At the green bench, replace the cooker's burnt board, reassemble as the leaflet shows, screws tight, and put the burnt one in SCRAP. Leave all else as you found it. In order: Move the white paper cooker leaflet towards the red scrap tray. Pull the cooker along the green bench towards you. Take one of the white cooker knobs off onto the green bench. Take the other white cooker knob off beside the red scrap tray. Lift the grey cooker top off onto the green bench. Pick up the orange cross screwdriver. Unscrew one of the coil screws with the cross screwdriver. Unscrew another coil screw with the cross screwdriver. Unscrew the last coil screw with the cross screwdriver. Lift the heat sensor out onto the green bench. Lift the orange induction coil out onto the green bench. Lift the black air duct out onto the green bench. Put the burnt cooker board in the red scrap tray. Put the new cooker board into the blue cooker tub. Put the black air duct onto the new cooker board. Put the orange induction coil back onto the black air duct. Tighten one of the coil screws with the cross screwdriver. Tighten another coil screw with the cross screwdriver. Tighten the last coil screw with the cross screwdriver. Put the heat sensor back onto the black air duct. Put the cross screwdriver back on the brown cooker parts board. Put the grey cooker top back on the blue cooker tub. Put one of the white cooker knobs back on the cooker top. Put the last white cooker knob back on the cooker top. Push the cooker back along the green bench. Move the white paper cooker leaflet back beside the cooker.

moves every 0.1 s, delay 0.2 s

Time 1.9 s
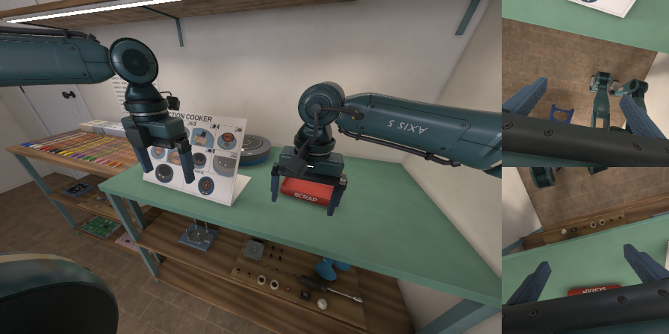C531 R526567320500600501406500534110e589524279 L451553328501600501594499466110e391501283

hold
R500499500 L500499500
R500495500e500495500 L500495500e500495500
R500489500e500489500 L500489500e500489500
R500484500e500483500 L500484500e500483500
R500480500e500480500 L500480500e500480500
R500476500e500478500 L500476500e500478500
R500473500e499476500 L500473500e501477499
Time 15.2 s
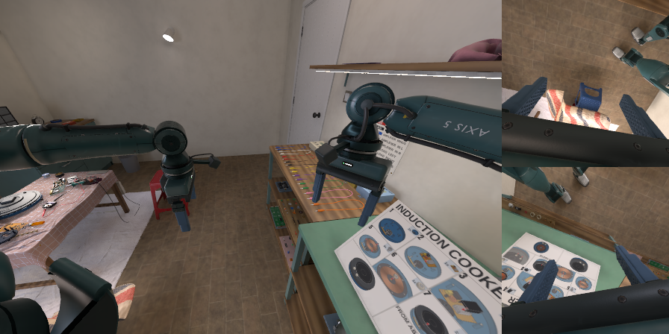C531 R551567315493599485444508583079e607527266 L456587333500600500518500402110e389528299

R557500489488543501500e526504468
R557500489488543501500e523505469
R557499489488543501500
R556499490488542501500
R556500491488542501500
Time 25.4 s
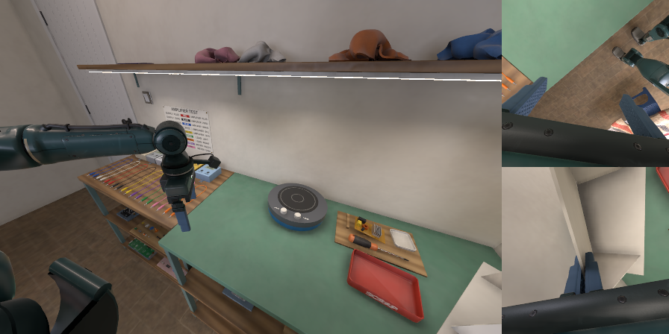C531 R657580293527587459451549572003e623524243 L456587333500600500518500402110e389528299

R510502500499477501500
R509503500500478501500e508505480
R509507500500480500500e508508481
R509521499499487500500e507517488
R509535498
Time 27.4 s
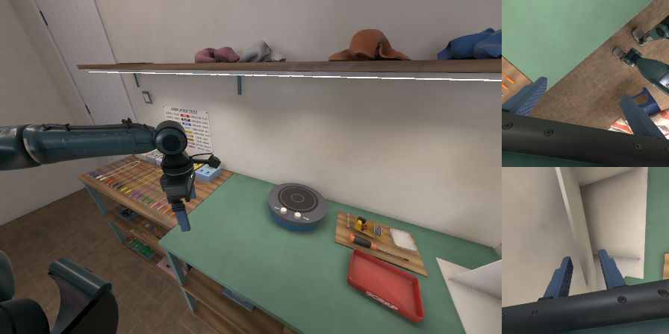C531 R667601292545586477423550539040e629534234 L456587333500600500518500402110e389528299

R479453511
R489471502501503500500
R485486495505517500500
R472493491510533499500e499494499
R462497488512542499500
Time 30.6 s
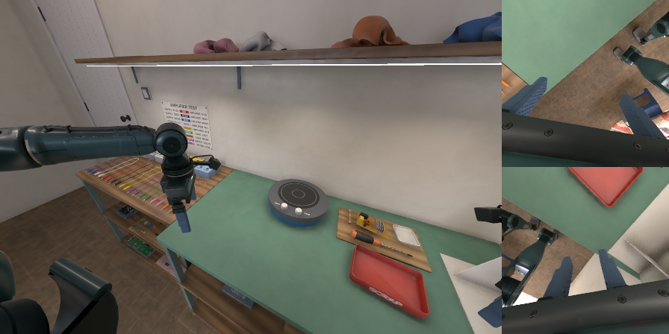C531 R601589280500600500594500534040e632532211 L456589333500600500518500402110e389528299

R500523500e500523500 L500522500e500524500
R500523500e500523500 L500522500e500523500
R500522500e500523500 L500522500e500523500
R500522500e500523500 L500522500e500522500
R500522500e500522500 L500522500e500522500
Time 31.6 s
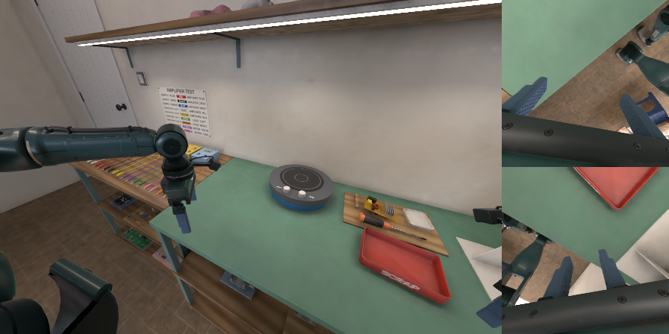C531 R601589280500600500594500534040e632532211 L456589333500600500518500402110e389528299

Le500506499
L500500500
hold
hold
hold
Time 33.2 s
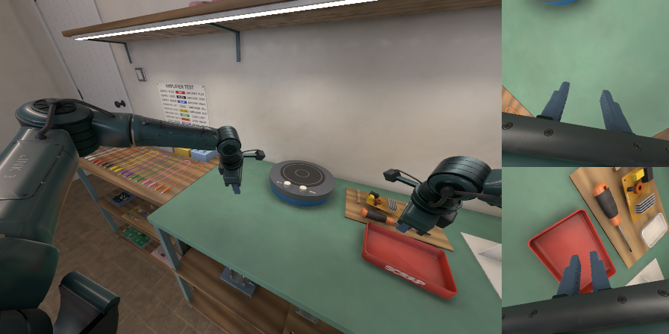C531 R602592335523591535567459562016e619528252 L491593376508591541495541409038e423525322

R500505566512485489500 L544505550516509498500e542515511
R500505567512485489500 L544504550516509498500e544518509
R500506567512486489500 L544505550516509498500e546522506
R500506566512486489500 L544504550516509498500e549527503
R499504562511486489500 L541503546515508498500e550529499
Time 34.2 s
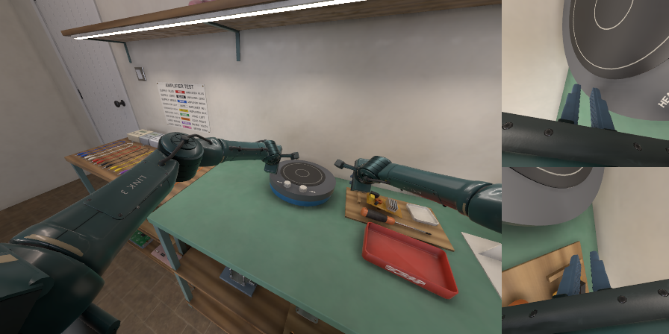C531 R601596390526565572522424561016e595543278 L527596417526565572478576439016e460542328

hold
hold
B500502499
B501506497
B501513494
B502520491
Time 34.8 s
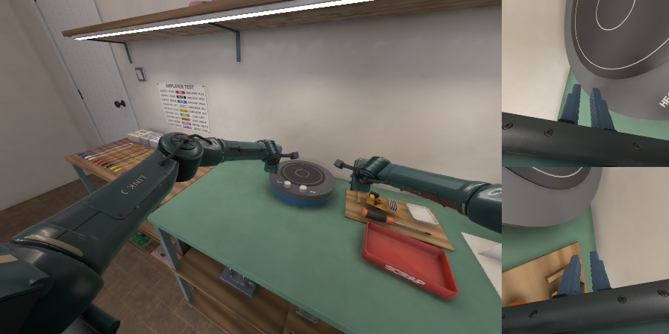C531 R601596390527564572522423560016e595543278 L527596418526564572478577440016e460542328

B502527488
B503531485
B503534484
B503535483
B503535484
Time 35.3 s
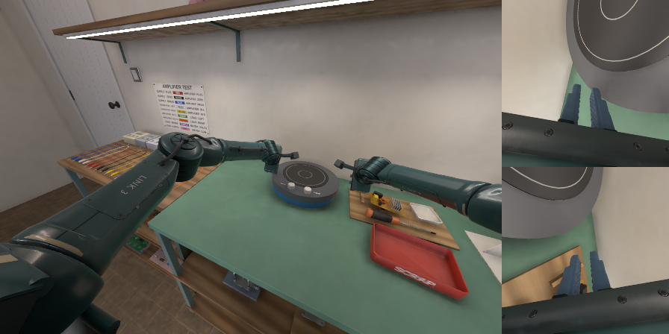C531 R602596390527564572522423560016e593543279 L527596418526564572478577440016e459541329

L500500500 B503533484
B503530486
B503525488
B502519490
B501512494
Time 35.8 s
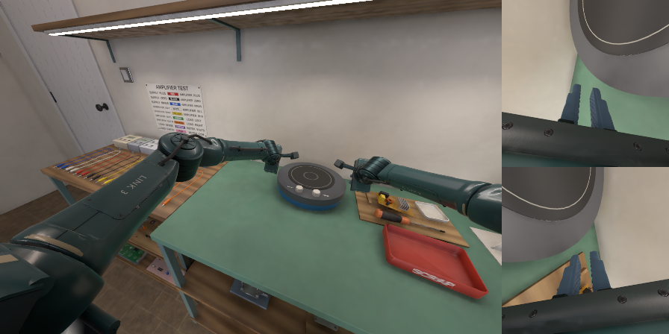C531 R602596390527564572522423560016e594543278 L527596418526564572478577439016e460542328

hold
hold
hold
hold
hold
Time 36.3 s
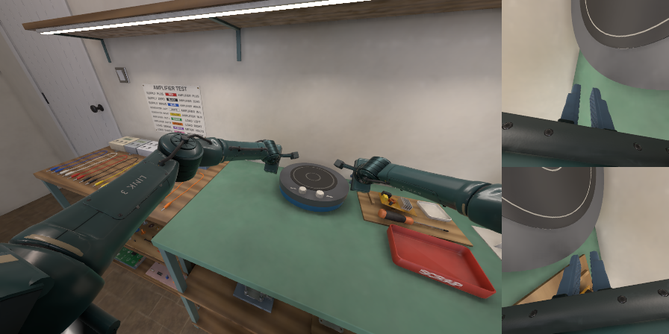C531 R601596390527564572522423560016e595543278 L527596418526564572478577439016e460542328

R508509503 L508509504
R515518506 L514517506
R512524505 L514523505
R506522502 L506521503
R501520500 L502521500
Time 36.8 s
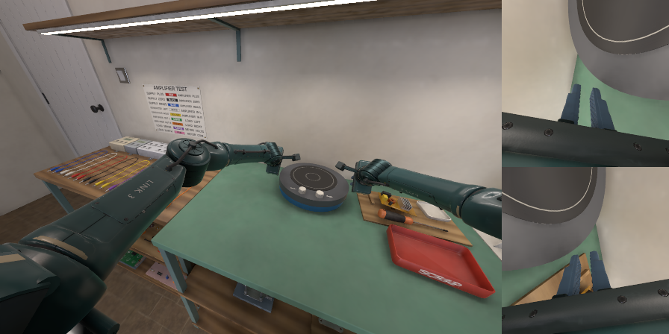C531 R605601392527564572522423560016e592549280 L530601419526565572478576439016e467548326

R501520501 L501525499
R500516502 L501527499
hold
hold
R501503503499500501500
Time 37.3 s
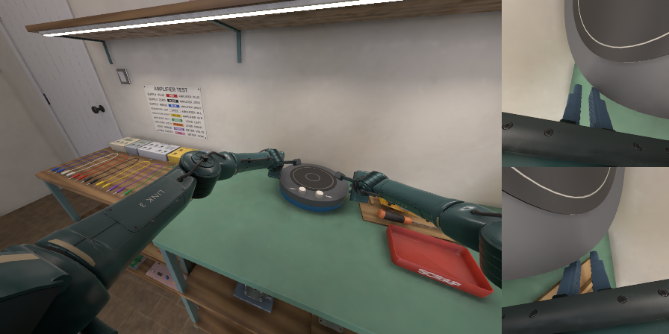C531 R606609393527563572522423560016e590554282 L531603422527561574480579442013e469551327

R502503503
hold
hold
hold
hold
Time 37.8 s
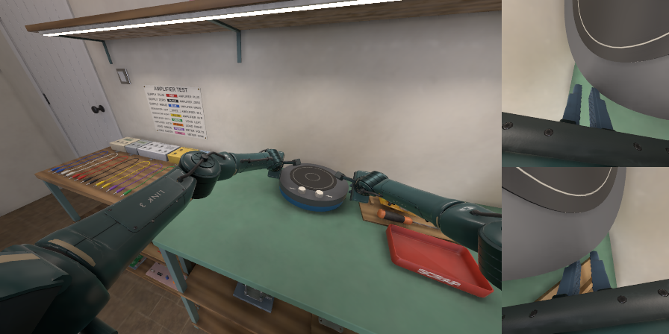C531 R606609393526564572522423560016e590554282 L531603422527561574480579442013e469551327

R499504503 L502526496
R497504504 L505526495
R495504505 L508526494
R494504505 L510526493
R494505505 L512526492
R494505505 L514526491
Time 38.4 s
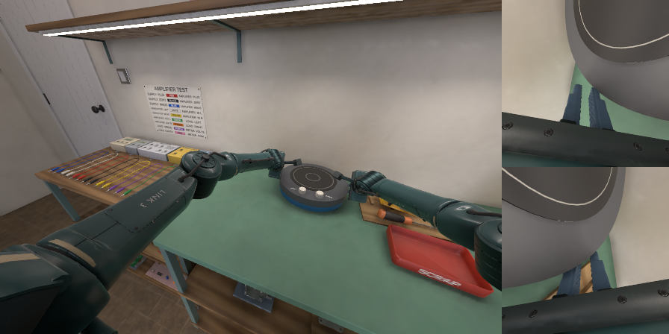C531 R604609393527564572522423560015e589554282 L532603422526561575480579442013e471551326

R492505506 L516527491
R490505507 L518527490
L519527489
hold
R490505507
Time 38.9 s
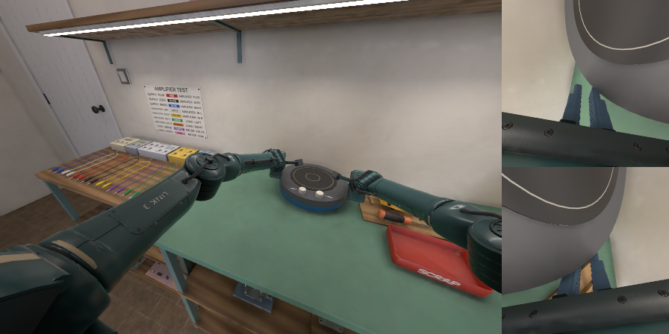C531 R604608394528564571522423560016e588555283 L532603422524561575480579442013e472552326

hold
hold
R488505506 L518527488
R486505504 L519527486
R483504500 L518526481
R480504494 L515526474
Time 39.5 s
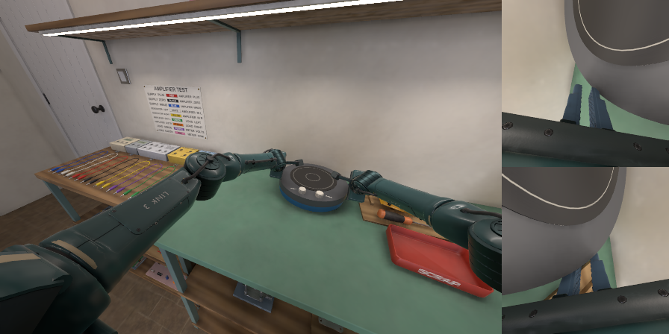C531 R604608393529564571522423560015e588554283 L532603421523561576479579442012e472551326

R476503487500497502500 L512526465
R472502480 L509526456
R468502475 L505526449
R466501474 L503526446
R463501471 L501526443
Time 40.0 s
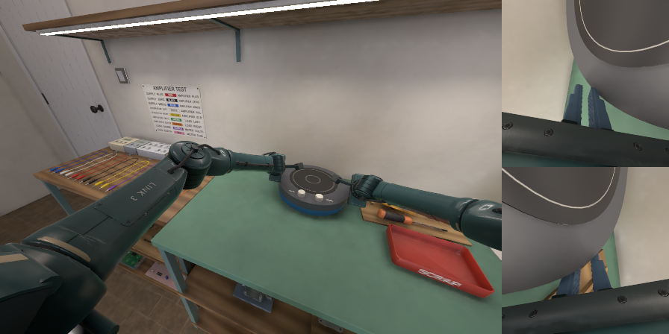C531 R601609383530564571523423560016e598547277 L529603413523559578480581444011e461544328

R462500467 L499525440
R460499464 L498527436
R459499463 L497527435
R459499462 L495526434
R460498461 L494526434
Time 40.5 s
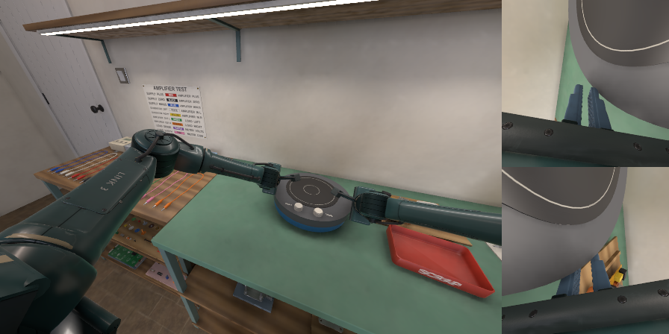C531 R593609363531564570523423560016e610543267 L521603393523557579481582446010e444540329

R461498462501494503500 L494526435
R462498463 L494526436
R464498465 L493525438
R465498467 L493525440
R467498470 L494525444
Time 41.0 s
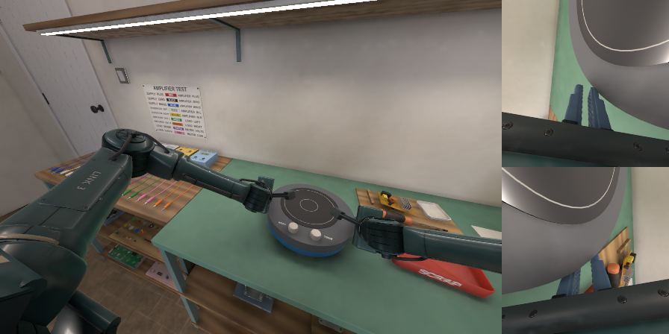C531 R584610342531564571522423560016e617543258 L513603372523557579481582446010e432539327

R469498473 L495525448489505501500
R472498477 L496525452
R474499482 L497524457
R477499487 L499524463
R479500491501496504500 L501524468
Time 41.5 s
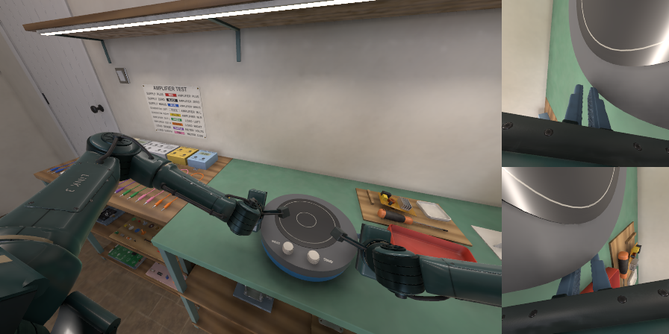C531 R578610327531564571522423560016e620544254 L506603357524557579481582447009e426541326

R482499496 L503524473
hold
L504522479
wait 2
R490499499 L499522481
R495499496 L493521484
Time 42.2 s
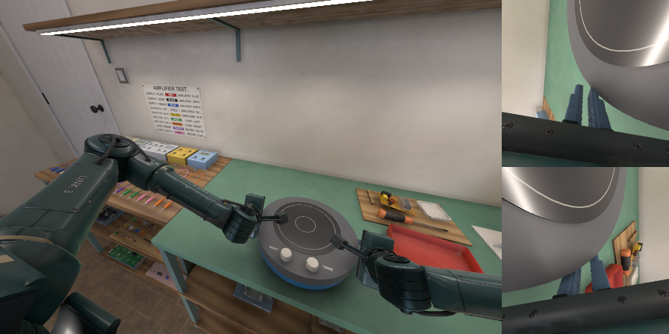C531 R577610324531564571522423560015e620545253 L505604354524557578481582446010e426541326

R501499494 L488519486
R507496493 L484514488
R508480496500499501500 L491483501
R505466498 L496465501
R502459500e503475490 L498458500e490473493
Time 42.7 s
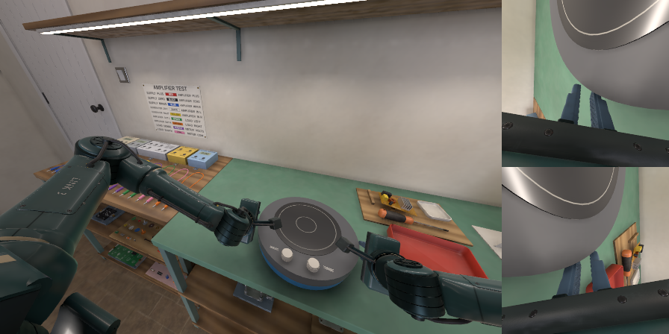C531 R579608322527564572522423560016e624543247 L501607351526563573478578441016e419540323

R501462500e502476491 L499461501e492474493
R501475501 L499475501
R500492500
hold
L500501500
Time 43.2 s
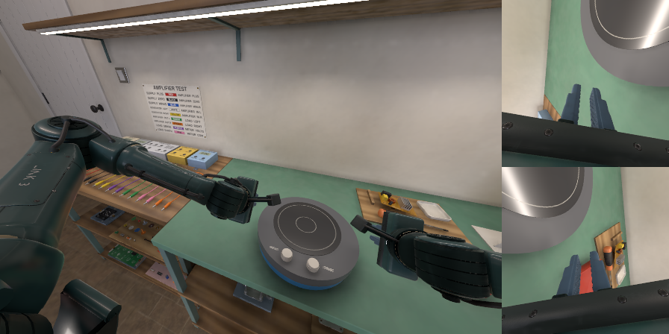C531 R579591322526564572522423560016e625534243 L501590351526564572478577440016e415531321

hold
hold
hold
R501501500
hold
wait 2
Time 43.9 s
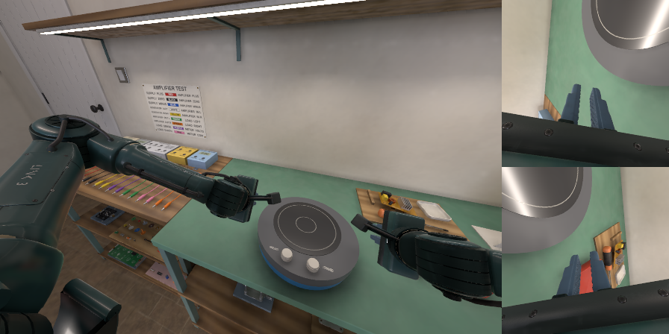C531 R579591322526564572522423560016e625534243 L500590351526564572478577440016e415531320

R476502503491510508528 L478498494488493502500
R451504506482521516500 L455495486476486503500
R436503506477525520500e453491566 L444492482470483503500
R434503504476525521500 L444492479469483503500
R435501504477525521500 L446490478469483503500
R434501504477525521500 L446490478469483503500
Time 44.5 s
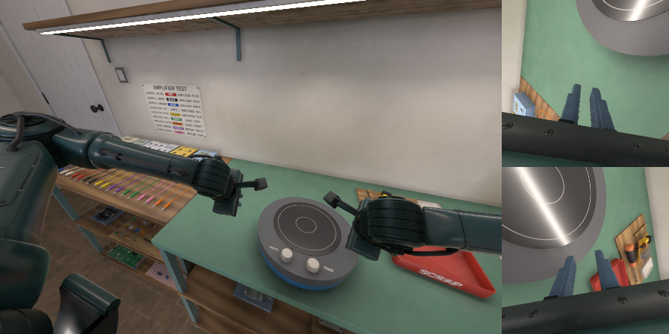C531 R560592324526585546555448566039e609532266 L483588345512585551490552415016e401528311

R433500504477525521500 L446490478469483504500
R438500504479523519500 L451490479471484504500
R460500503487515513500 L468492486481489502500
R485500501495506505500
hold
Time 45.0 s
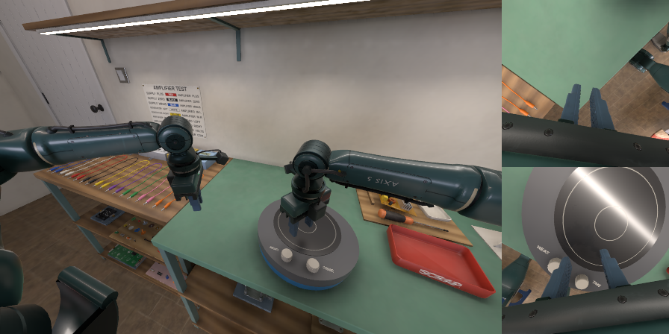C531 R526592325502600501590498544044e586538282 L457583334501600503516503401016e389532300

hold
L499500500
hold
hold
R501500501
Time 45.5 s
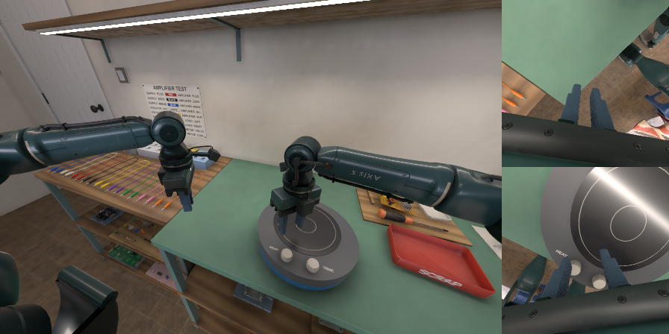C531 R525592325500600499591500542044e586539282 L456582333500600500517500401016e388532300

hold
hold
hold
B496500500
B484500499
B471499498
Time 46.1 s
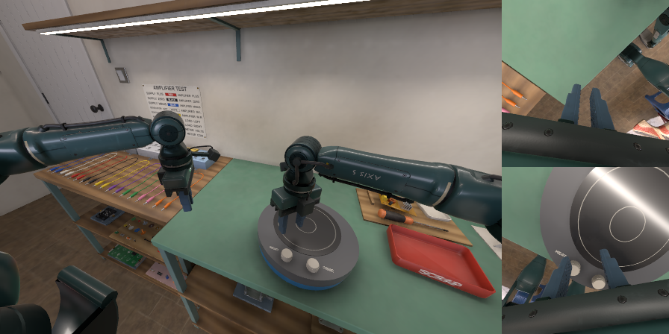C531 R525592326500600500591500542044e586539282 L456582333500600500517500401016e388532300

L499499498500500500500 B465499498
B471500499
B486500500
hold
hold
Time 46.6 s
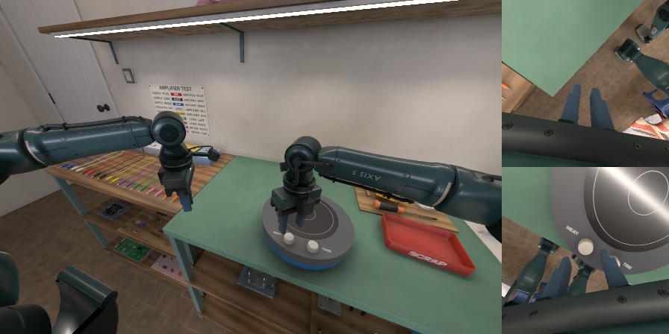C531 R525592326500600500591500542044e587539283 L456582333500600500517500401016e389532301

hold
hold
hold
R500503500
R500516500
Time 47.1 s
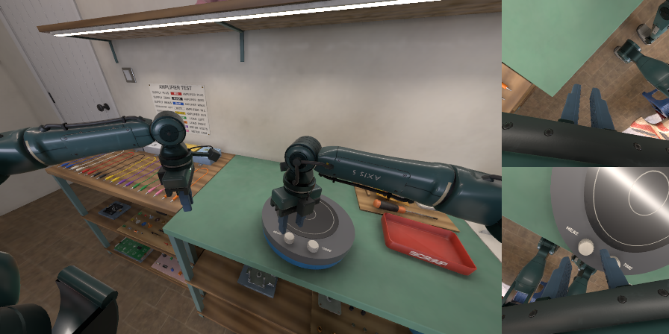C531 R525592326500600500591500542044e586539282 L456582333500600500517500401016e388532300

R500530500501500500500
R501529500
R501518500
R500508500
R500503500500500500460
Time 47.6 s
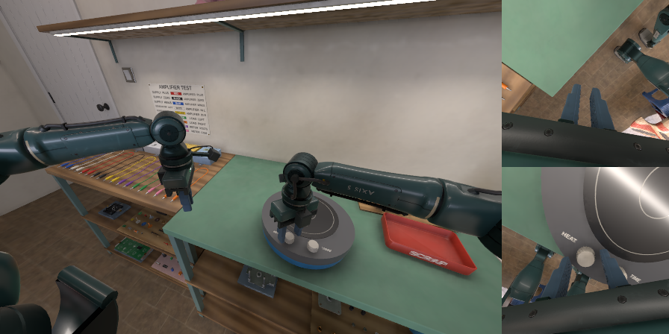C531 R525603326500600500591500542044e587544283 L456582333500600500517500401016e388532300

R500500500500500500460
R500499500500500500460
hold
hold
hold
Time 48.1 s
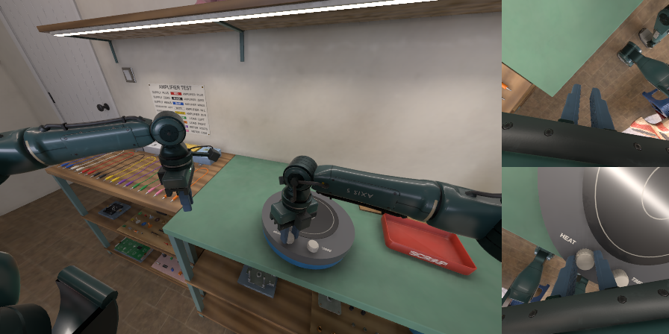C531 R525603326500600500591500542026e587544283 L456582333500600500517500402016e388532300

hold
hold
hold
R500492500
R500486500
R500487500
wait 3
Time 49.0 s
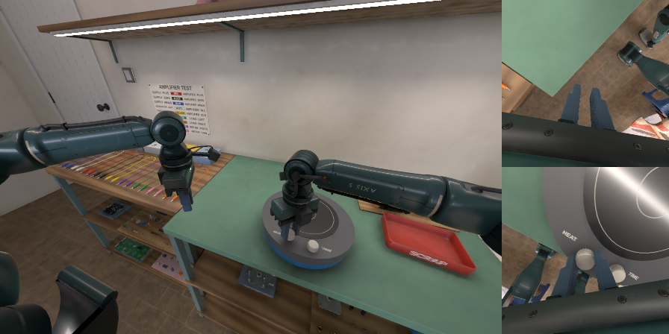C531 R525599326500600501591500542026e587542283 L456582333500600500517500401016e388532300

R498495500
R493492501
R470493505
R446499509
R436509511
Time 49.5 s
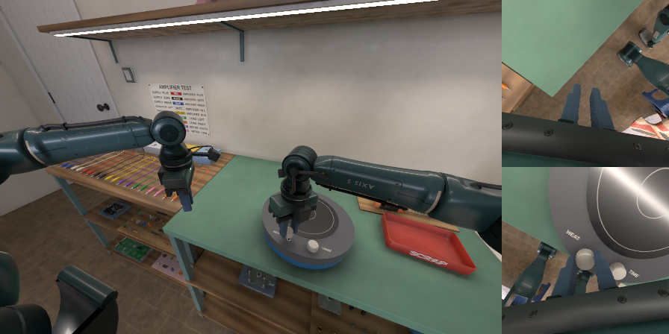C531 R520597327500600500591500542026e582541284 L456582333500600500517500401016e388532300

R442522509
R463542505
R484555502
R497547501
R500528500
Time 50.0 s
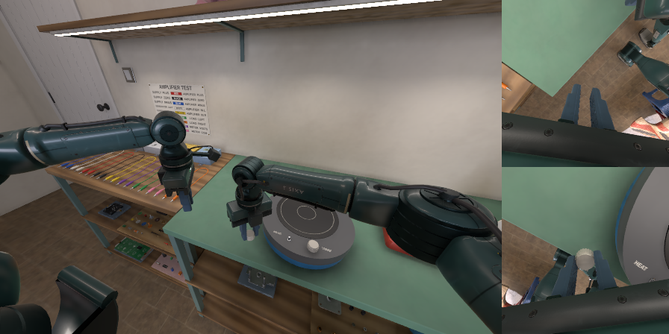C531 R497609330501600500591499542026e561546289 L456582333500600500517500402016e389532300

R500512500
R500504500500500501516
hold
R501500500500500500500
hold
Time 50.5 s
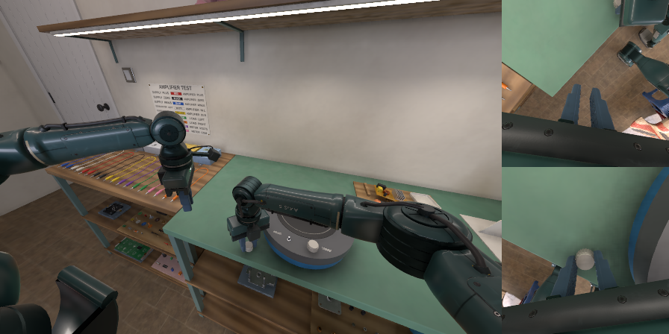C531 R497620330500600500591500542035e559554289 L456582333500600500517500401016e388532300

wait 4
R499500500
hold
hold
hold
R501474500
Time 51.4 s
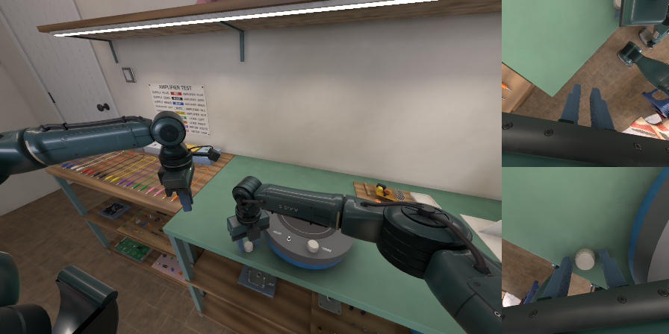C531 R497620330500600501591500542042e559554289 L456582333500600500517500402016e388532300

R502448500500500500503
R509438499
R519446495
R537464492
R552481487
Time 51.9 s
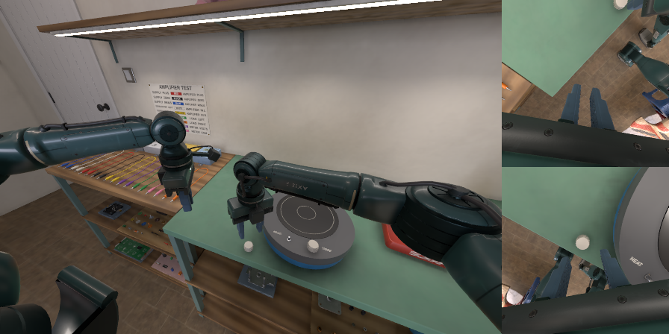C531 R501598329500600501591500542045e565542289 L456582333500600500517500401016e389532300

R561492485
R562495484
R562496484
R559496485
R537498491
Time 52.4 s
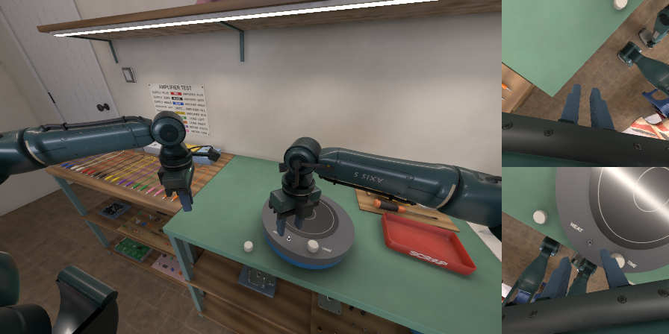C531 R530591322499600501591500542045e593538279 L456582333500600500517500401016e388532300

R514500497
R501501500500500499500
hold
hold
R500518499
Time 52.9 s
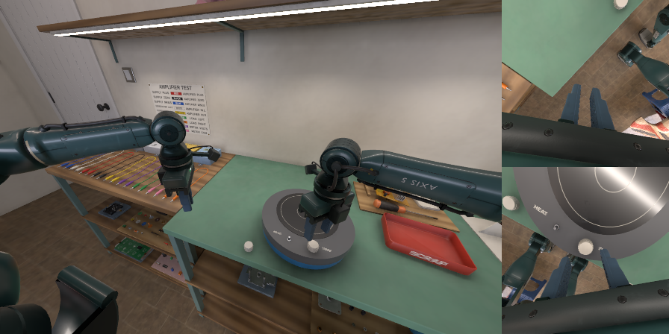C531 R540591320500600501591500542045e601538274 L456582333500600500517500402016e388532300

R500534499
R500534499
R500520500
R500509500
R500503500500500500460
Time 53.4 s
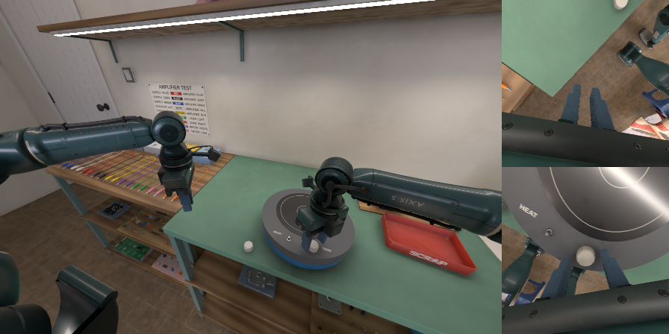C531 R540602320500600501591499542045e600544275 L456582333500600500517500401016e388532300

R500500500500500500460
R500500500500500500460
R500500500500500500466
hold
hold
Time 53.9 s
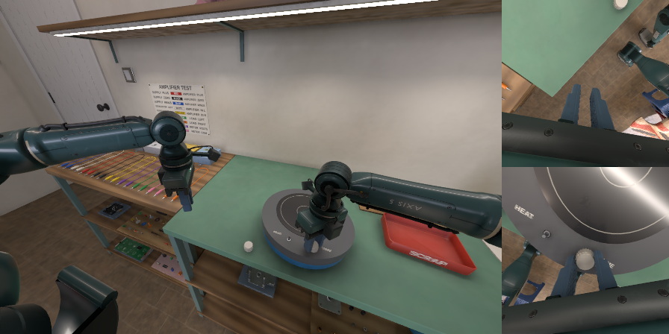C531 R540603320500600501591499542026e600545275 L456582333500600500517500401016e388532300

hold
hold
R499499499
R499492500
R499486500
R500487500
R500495500
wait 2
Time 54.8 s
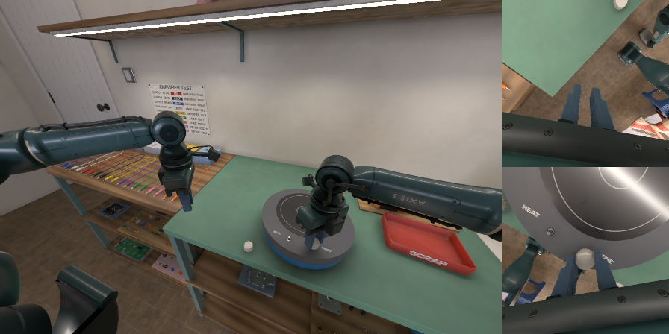C531 R540599320500600501591500542026e600543275 L456582333500600500517500402016e388532300

R502496499
R507492497
R529492489
R552497480
R566500475
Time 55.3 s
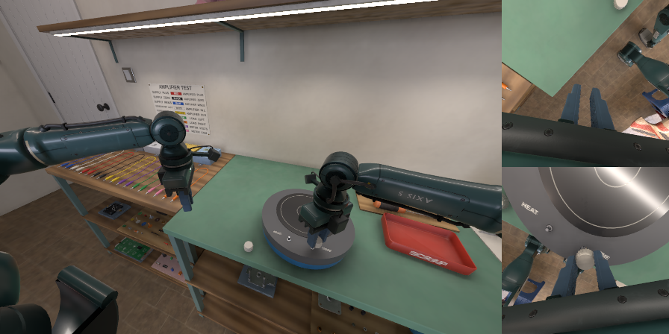C531 R545597318500600501591499542026e605542271 L456582333500600500517500402016e389532300

R566500474
R566500474e534498448
R566500474
R566500474
R565501474
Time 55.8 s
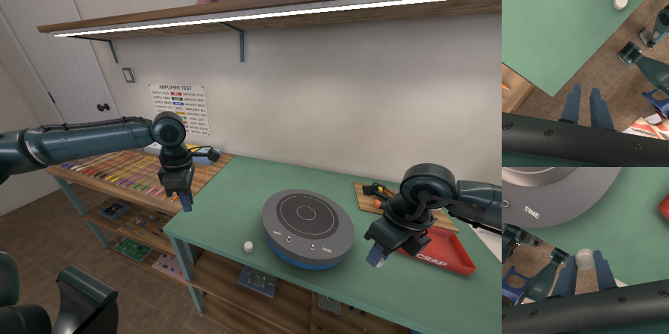C531 R579597305500600501591500542026e625542244 L456583333500600500517500402016e388532300

R566500474
R565502475
R562509476499500499500
R554521479
R534541486
